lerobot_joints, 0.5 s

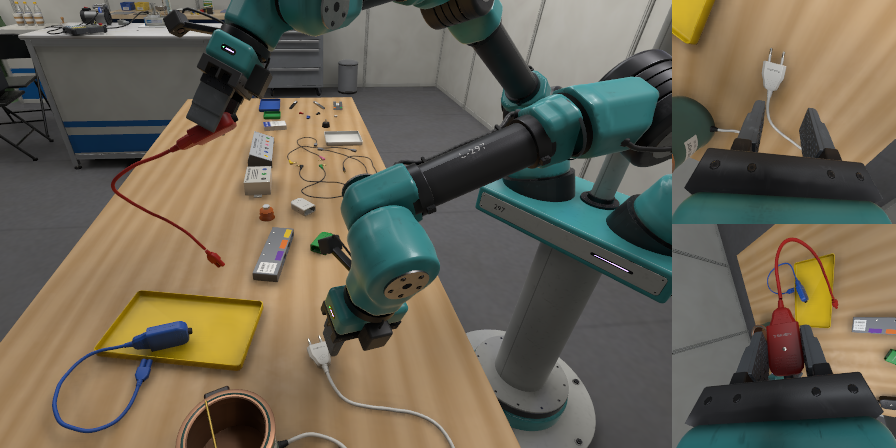R joints -11 49 52 -27 48 -121, 887 -216 1150, 60 5 -80, -52 -74 -43, 40. L joints -16 68 51 -3 59 93, 811 11 882, 4 -30 -95, -97 23 -12, 45. Camera 1054 300 1324, -50 -67 -55, -81 59 2
{"right_j1.pos": -11.2, "right_j2.pos": 48.9, "right_j3.pos": 51.8, "right_j4.pos": -27.5, "right_j5.pos": 47.7, "right_j6.pos": -121.4, "right_grip.pos": 42, "left_j1.pos": -16.0, "left_j2.pos": 67.5, "left_j3.pos": 51.4, "left_j4.pos": -3.4, "left_j5.pos": 59.3, "left_j6.pos": 92.7, "left_grip.pos": 48}

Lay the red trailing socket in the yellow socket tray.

{"right_j1.pos": -5.2, "right_j2.pos": 57.5, "right_j3.pos": 43.3, "right_j4.pos": -49.7, "right_j5.pos": 37.5, "right_j6.pos": -132.3, "right_grip.pos": 0, "left_j1.pos": -19.6, "left_j2.pos": 80.3, "left_j3.pos": 30.3, "left_j4.pos": -18.8, "left_j5.pos": 73.9, "left_j6.pos": 97.4, "left_grip.pos": 48}
